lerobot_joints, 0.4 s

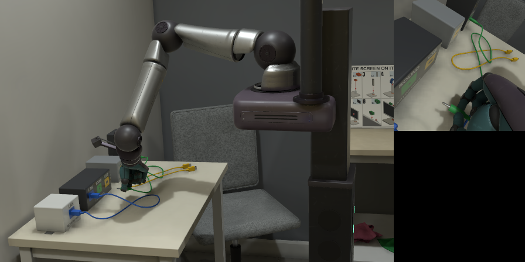R joints 10 83 41 94 75 -72 -5, 526 71 32, 19 8 -98, 16 -99 -5, 0, tips 19 37 106, 19 55 108, 7 45 63, -10 43 56, -22 42 51. Torso joints 843. Base. Camera -227 1430 615, 34 -91 -25, -94 -33 -5
{"j1.pos": 9.7, "j2.pos": 82.6, "j3.pos": 40.7, "j4.pos": 93.6, "j5.pos": 75.1, "j6.pos": -71.8, "j7.pos": -4.9, "grip.pos": 0, "thumb_x.pos": 18.6, "thumb_y.pos": 37.1, "thumb_z.pos": 105.6, "index_x.pos": 18.6, "index_y.pos": 55.4, "index_z.pos": 107.8, "middle_x.pos": 6.7, "middle_y.pos": 45.1, "middle_z.pos": 62.8, "ring_x.pos": -10.1, "ring_y.pos": 43.3, "ring_z.pos": 55.6, "little_x.pos": -21.8, "little_y.pos": 41.9, "little_z.pos": 51.1, "t1.pos": 843.4, "forward.pos": 0.0, "left.pos": 0.0, "turn_left.pos": 0.0}

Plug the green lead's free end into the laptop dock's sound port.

{"j1.pos": 8.3, "j2.pos": 84.2, "j3.pos": 41.0, "j4.pos": 84.4, "j5.pos": 76.5, "j6.pos": -69.9, "j7.pos": -11.7, "grip.pos": 0, "thumb_x.pos": 20.7, "thumb_y.pos": 61.1, "thumb_z.pos": 88.5, "index_x.pos": 25.8, "index_y.pos": 30.4, "index_z.pos": 85.9, "middle_x.pos": 6.7, "middle_y.pos": 44.4, "middle_z.pos": 62.6, "ring_x.pos": -10.2, "ring_y.pos": 43.7, "ring_z.pos": 55.3, "little_x.pos": -20.9, "little_y.pos": 41.5, "little_z.pos": 51.2, "t1.pos": 843.5, "forward.pos": 0.1, "left.pos": 0.0, "turn_left.pos": 0.0}
